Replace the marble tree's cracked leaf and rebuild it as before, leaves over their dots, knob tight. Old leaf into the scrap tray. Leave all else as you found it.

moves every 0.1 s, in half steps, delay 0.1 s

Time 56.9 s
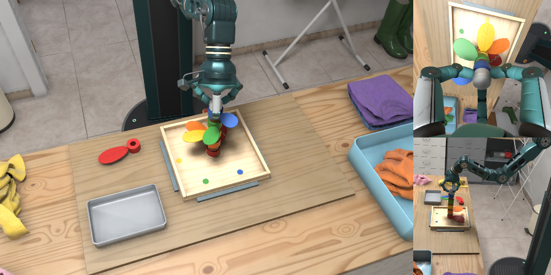C552 R507678420501600501511499599032t500475636i521512636m479512636e486641496

R500500500500618502500
R502500500500620502500
R500500498500620500500
R500500498500608500500
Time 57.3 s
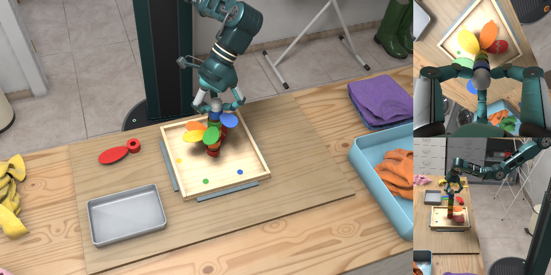C552 R507678420501600500584499554033t500474636i521512636m479512636e493633490

R498498498500586502500
R500498500500570502500
R500500500500564500500t500500501i501500501
R500500500500546498500
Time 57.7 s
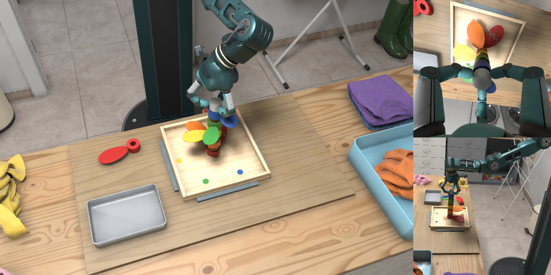C552 R507678420500600500600500494033t500474636i522512636m479512636e498617480

Rm499500501
hold
hold
Rt500504500i496498500m503498500
R500500500500496500500t500505500i495497500m505497500
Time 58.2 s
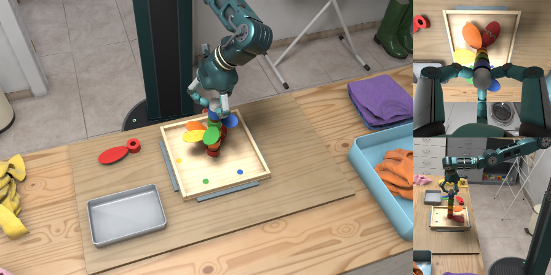C552 R507678420501600500598499480034t500474637i522513637m478513637e498609476

R500500500500484500500t500505500
R500500500500468500500t500500499i498499499m502499499
R500502500500442500500t500503497i495497496m505497496
R500502500500420500500t500506495i491495493m509495493
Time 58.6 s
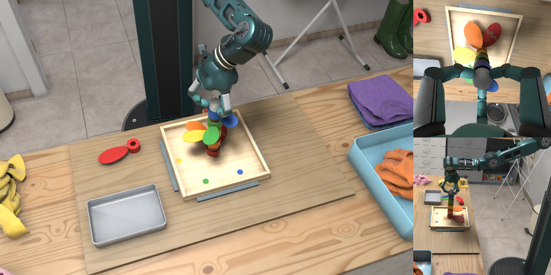C552 R507678420501600500600499492029t500477637i520511638m480511638e498615478

R500500500500406502500t500507496i490494494m509495494
R500500502500394500500
R498498502500384500500
R498498500498382500500
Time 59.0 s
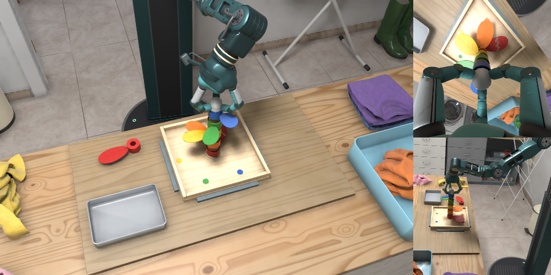C552 R507678420501600501582499557027t500478636i519511636m481511636e494631489

R498500500498382500500
R498500500498382500500
R498498500498404500500
R500498500498450500500
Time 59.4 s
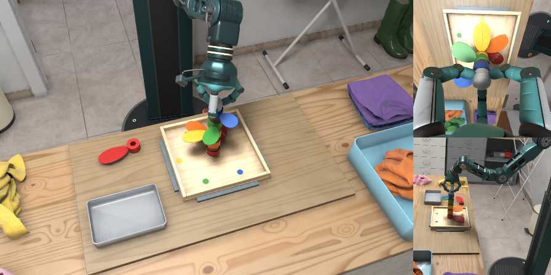C552 R507678420500600501507499600027t500478636i519511636m481511636e486641496

hold
hold
hold
hold
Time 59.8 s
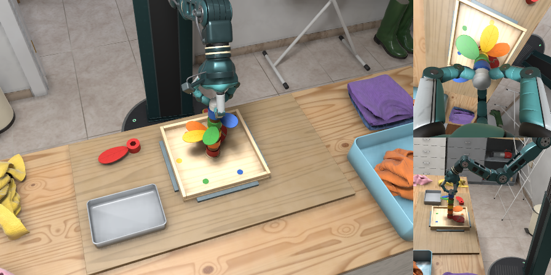C552 R507678420500600500485500599027t500478636i519511636m481511636e484642497

Rt500503498i495497497m505497497
R500500500502502500500t500501500i499500500m501500500
R500500500500516500500t500499500i501500500m499500500
R500500500500534500500t500498500i501501500m499501500
R500500500502568500500t500498500i502501500m498501500
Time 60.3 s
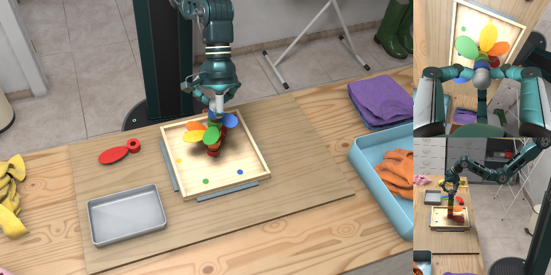C552 R507678420500600500494500600030t500476637i520512637m480512636e485642496

R500500500502602500500
R500500500500616500500t500499500
R500500500498618502500t500499499
R500500498500618502500
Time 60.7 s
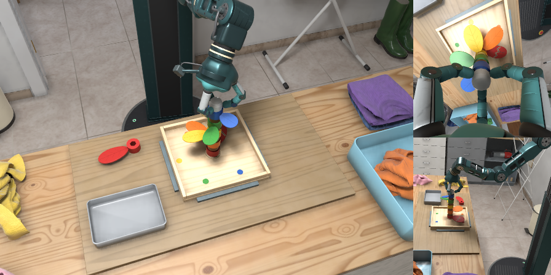C552 R507678420501600501563499578034t500474637i522512637m478513637e491637493

R502498498500616500500
R500498498500598502500
R498500498500576502500t500501501
R500500498500564500500
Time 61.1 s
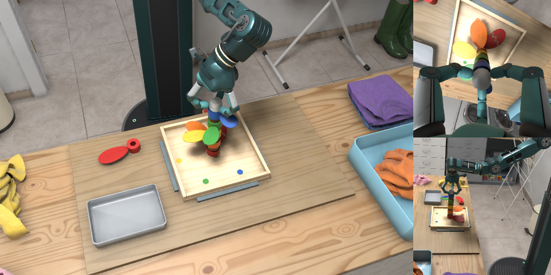C552 R507678420500600500599500511034t500474636i522513637m478513637e497622483

R500500500500554500500
R498498502500530500500i501500500
R498500502
hold
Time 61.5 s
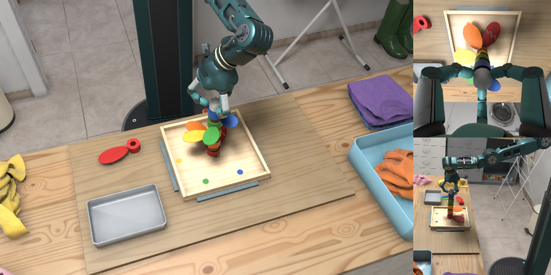C552 R507678420500600500598500480034t500475637i522513637m478513637e498608476

hold
Rt500505500i496497500m504498500
R500500500500496500500
R500500500500484500500t500505500i495497500m504497500
R502502500500466500500t500500498i498499498m502499498
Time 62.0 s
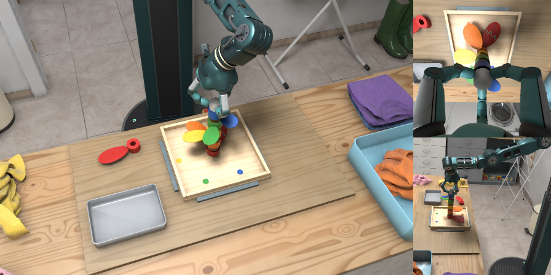C552 R507678420500600500598500482029t500477637i520512637m480512637e498609476

R502502500500440500500t500503497i494497496m506497496
R502500502500418500500t500506495i491495493m509495493
R500500502500402500500i490494493m509495494
R500500502500390500500i491495494
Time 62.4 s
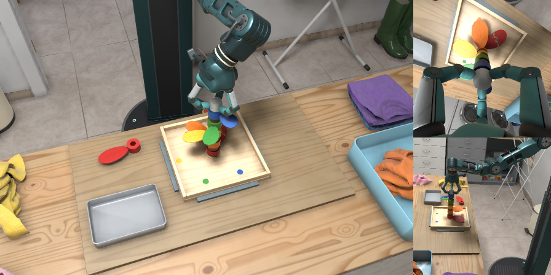C552 R507678419500600500595499531028t500478636i519511636m481511636e497623483

R500498502500384500500
R500498502500380500500
R498498502498382500500
R498498502498382498500
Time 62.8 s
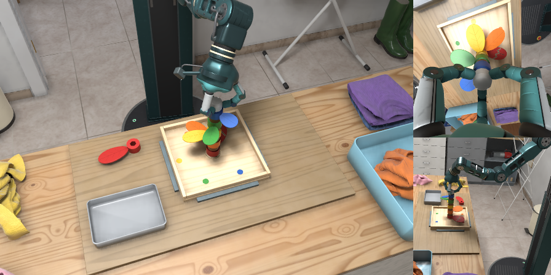C552 R507678420500600501537499593027t500478636i519511636m481511636e490637493

R498498502500408498500
R498498500500454500500
hold
hold
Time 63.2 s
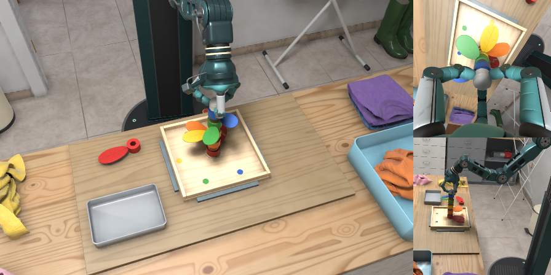C552 R507678420499600500485500599027t500478636i519511636m481511636e485642496

Rt500504498i493496496m507496496
R498498502500504498500t500501499i498498499m502499499
R498498502500516498500t500499500i501500500m499500500
R498498502500534500500t500499500m499501500
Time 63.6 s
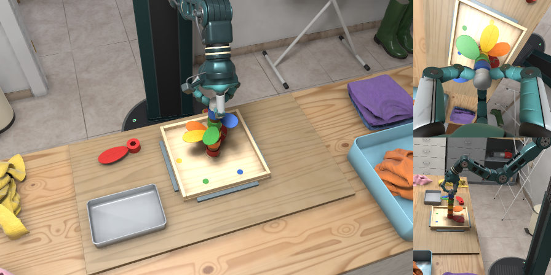C552 R507678420500600500488500599028t500477636i519511636m480511636e484642496

R500500502502568500500t500498500i502501500m499501500
R500500502502600500500
R502498500500616502500
R502500498500620502500
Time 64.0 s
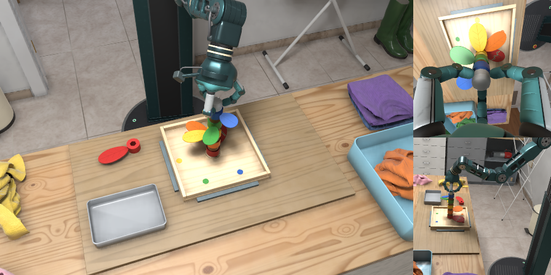C552 R507678420501600501544499590033t500475636i521512636m479512636e488639495

R502500496500620502500m500500499
R500500498500614502500
R498498498498596502500m499500500
R498498500500576500500i501500500
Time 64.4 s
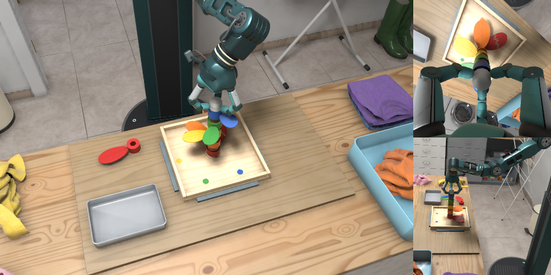C552 R507678420500600501597500525033t500475636i522512636m478512636e496626485

R500498500500566500500
R500500500500552500500
R500500500500528500500
hold
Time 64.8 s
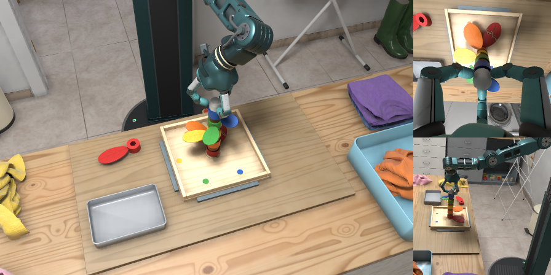C552 R507678420500600500598500481034t500475636i522513637m478513636e498611477

Rt500499501
R500500502500500500500
hold
hold
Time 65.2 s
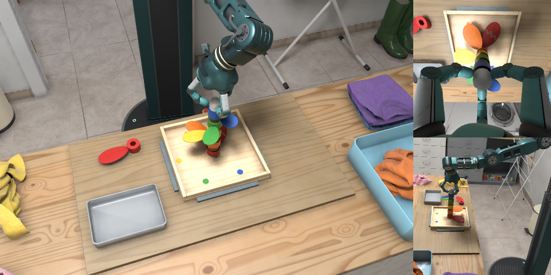C552 R507678420500600500598500480034t500474637i522513637m478513636e498609476

Rt500505500i496498500m503498501
R500500500500496500500m504498501
R500500500500484500500t500505500i496497500m504498500
R500500500500468500500t500500499i498499499m502499499
R500500500500442500500t500503497i495497496m505497496
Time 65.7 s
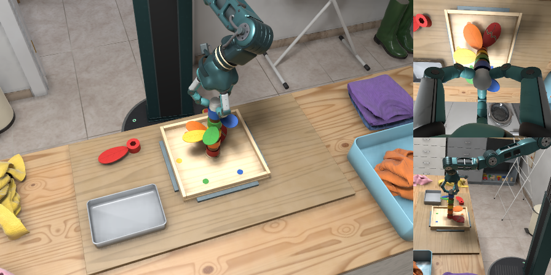C552 R507678420500600500599500485029t500478637i520512637m480512637e498612477

R502502500500418500500t500504496i493496495m507496495
R500500500500402500500
R500498500500390498500
R500498500500382500500t500505498i493496496m507496496
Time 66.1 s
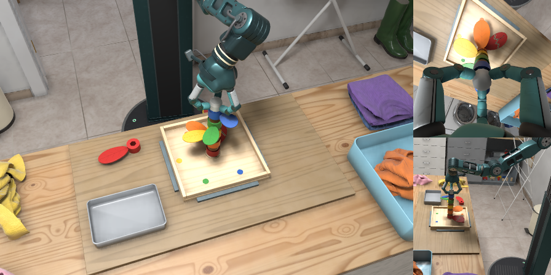C552 R507678420500600501592500540028t500478636i519511636m481511636e495627486

R500498500498380500500t500506497i492495495m508495495
R500498502498382500500i491495495m509495495
R500498502500382500500
R500498500500408500500
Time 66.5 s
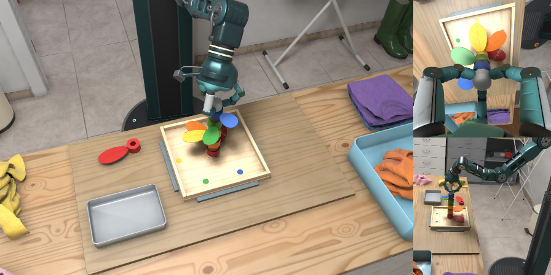C552 R507678420500600501527499596027t500478636i519511636m481511636e488640495

R500498500498456498500
Rt500505498i493496496m507496496
R500498500500498500500t500503498i494496496m506497496
hold
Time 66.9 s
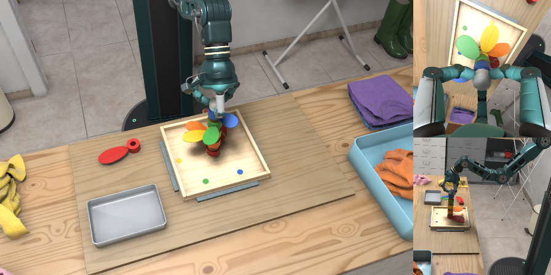C552 R507678420500600500485500599027t500478636i519511636m481511636e484642496

hold
R500498502500502500500t500502499i497498498m503498498
R500498502500504500500t500501500i499500500m501500500
R500498500500516500500t500499500i501500500m499500500
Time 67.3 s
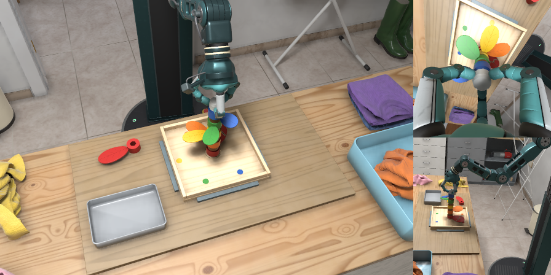C552 R507678420500600500485500599028t500478636i519511636m481511636e484642496

R500498502502534500500t500498500i501501500m499501500
R500500502502568500500t500497500i502501500m498501500
R502502500500602500500
R502500498500616502500
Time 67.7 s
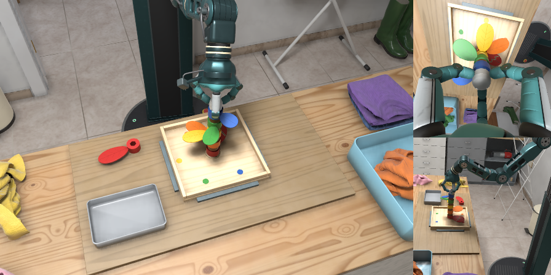C552 R507678420500600501514499599032t500475636i521512636m479512637e487640496

R502500498500618502500m500500499
R500500498500620500500
R500498500500616500500
R498498500500596502500
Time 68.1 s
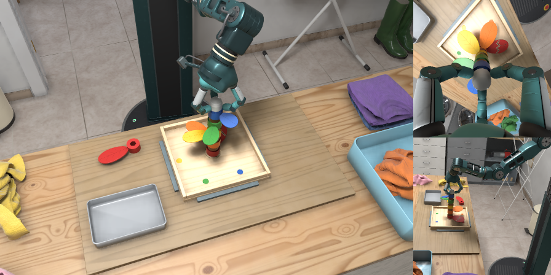C552 R507678420501600501585499552034t500474636i522513637m478513636e494630488

R500498498500576502500m500500501
R500500498500568500500
R500500500500552500500
R498500502500526500500
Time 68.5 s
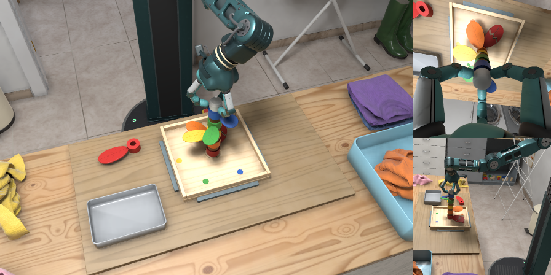C552 R507678419500600500600500491034t500474636i522513637m478513637e498614478

hold
hold
hold
Rt500505500i496497500m505497500
R502502500500496500500
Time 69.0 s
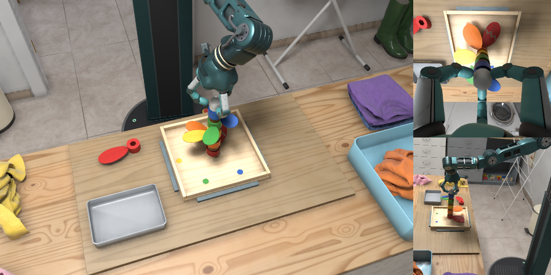C552 R507678420500600500598500480034t500474636i522513637m478513637e498609476

R502500500500484500500t500505500i496497500m500500499
R500500500500468500500t500500499i498499498m503499498
R500500500500442500500t500503497i495497496m506496495
R500500500500420500500t500504497i493496495m509495495
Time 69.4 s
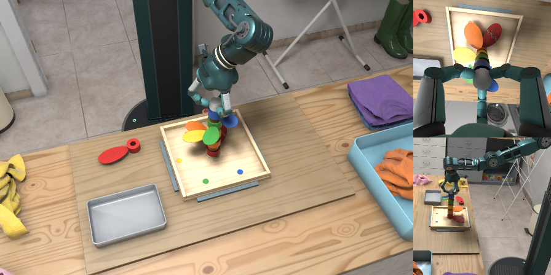C552 R507678420500600500600500492029t500477637i520511637m479512637e498614478

R500500500500406500500m507496496
R498498500500394500500
R498498502498386500500t500505497i492495495m507496496
R498498500498382500500t500506497m508495496
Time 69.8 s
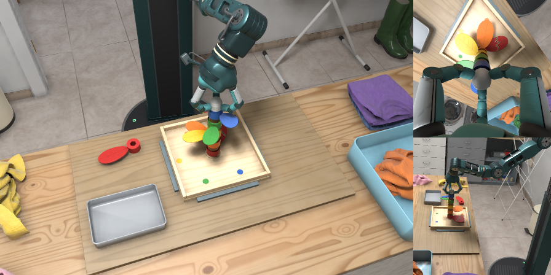C552 R507678420500600501582499557028t500477636i519511636m481511636e494631489

R498498500500382500500i491495495m509495495
R498498500500380500500
R498498500498404500500
R500498498498450498500
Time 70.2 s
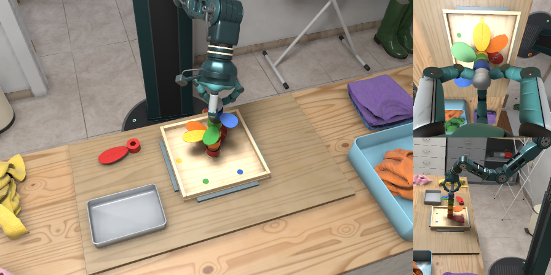C552 R507678420500600501507499600027t500478636i519511636m481511636e486641496

hold
R500498498500498500500
hold
hold
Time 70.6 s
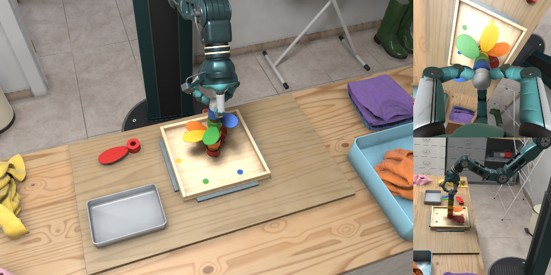C552 R507678420500600500485500599027t500478636i519511636m481511636e484642496

R500498500500502500500t500503498i495497497m505497497
R500498500500504500500t500501500i499500500m501500500
R500498500500516500500t500499500i501500500m499500500
R500500500500536500500t500498500i501501500m499501500
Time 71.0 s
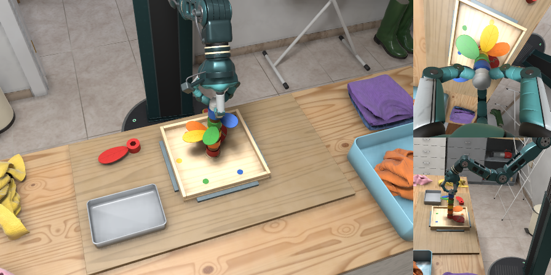C552 R507678420500600500487500599029t500477637i520511637m480511637e484642496

R500500500502570500500t500498499i502501499m498501499
R500500500502600500500
R500500500500614502500t500499500i501501500
R500502500500620502500t500499500
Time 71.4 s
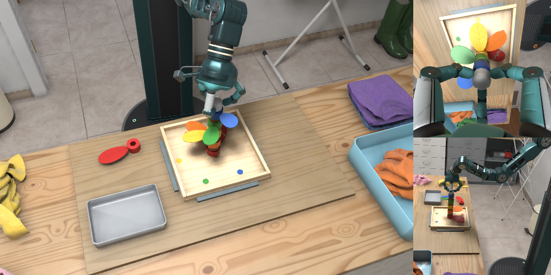C552 R507678420501600501544499590033t500475636i521512636m478512636e489639495

R502500498500620500500
R502498498500616500500
R500498498500596502500
R498500498500576502500i501500500
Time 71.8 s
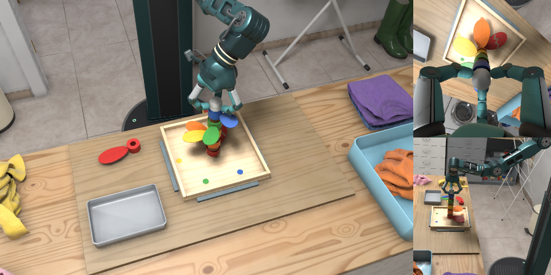C552 R507678420501600500597499525034t500474636i522512636m478513636e496626485

R498500500500568500500
R500500500500552500500t500501500
R500500502502526500500
hold
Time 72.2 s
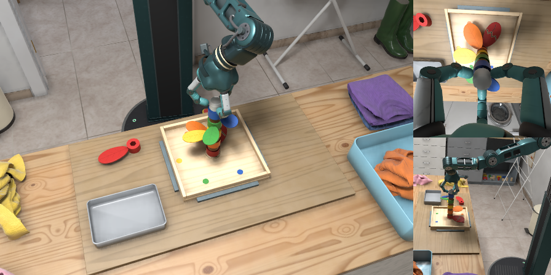C552 R507678420500600500598500481035t500474636i522513636m478513636e498610476

hold
hold
Rt500505500i496498500m504498500
R500500500500498500500
R500500500500486500500t500501500i496498500m501499500
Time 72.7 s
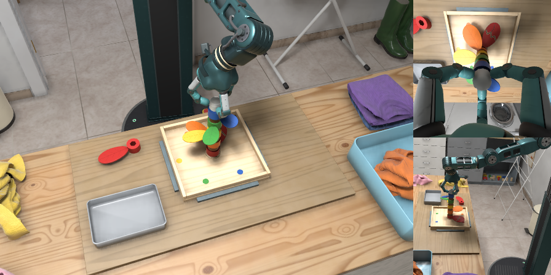C552 R507678420500600501598500481031t500477636i521512636m479512636e498608476

R500500500500468500500i499500500
R500500500498442500500t500502498i496498497m504498497
R500498500498420500500t500505497i493496495m508495495
R500498502500406500500m507496497
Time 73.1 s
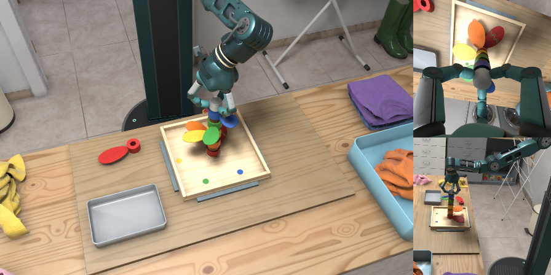C552 R507678420500600500599500513029t500477636i520511636m480512636e497618480

R500496502500392500500m506496497
R498494502500384500500t500505498i493496496m507496497
R498494502498382500500t500506497i492495495m508495496
R498494502498382500500m508495495
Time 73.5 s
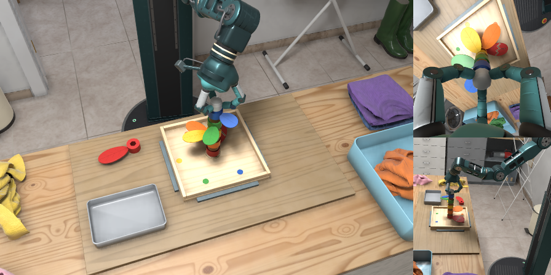C552 R507678420500600501559499581028t500477636i519511636m481511636e492634491

R498494502500380498500i491495494
R498492500498404498500
R498492498498450498500
hold
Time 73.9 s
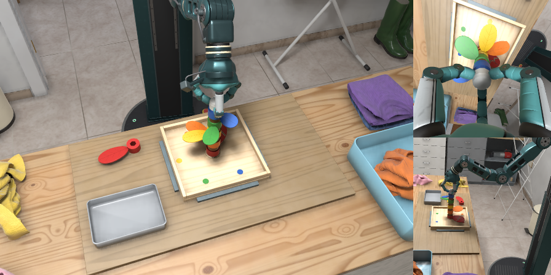C552 R507678420500600500488500599028t500477636i519511636m481511636e485642496

hold
R500500502500500500500
hold
R500498502
